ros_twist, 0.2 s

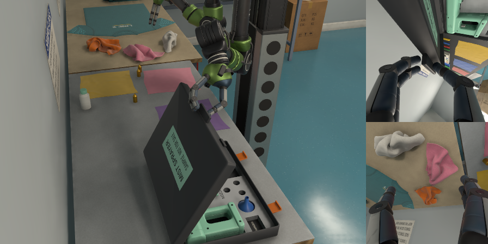R 277 -549 243, 18 -29 -94, 36 91 -21, 126, tips 0 -75 146, 12 74 147, -12 74 147. L 317 602 335, 55 64 -54, -83 34 -44, 23, tips 0 20 145, 12 -21 146, -12 -20 146. Base. Camera 563 1454 884, -18 -81 -56, -98 22 0

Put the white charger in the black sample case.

right_twist: {linear: {x: 0.000, y: 0.000, z: 0.000}, angular: {x: 0.00, y: 0.00, z: 0.00}}
right_gripper: {position: 0.126}
right_thumb: {thumb_x: 0.000, thumb_y: 0.000, thumb_z: 0.000}
right_index: {index_x: 0.000, index_y: 0.000, index_z: 0.000}
right_middle: {middle_x: 0.000, middle_y: 0.000, middle_z: 0.000}
left_twist: {linear: {x: 0.109, y: 0.000, z: 0.042}, angular: {x: 0.13, y: 0.18, z: -0.12}}
left_gripper: {position: 0.024}
left_thumb: {thumb_x: 0.000, thumb_y: 0.004, thumb_z: 0.005}
left_index: {index_x: 0.000, index_y: 0.000, index_z: 0.000}
left_middle: {middle_x: 0.000, middle_y: 0.000, middle_z: 0.000}
cmd_vel: {linear: {x: 0.000, y: 0.000}, angular: {z: 0.00}}
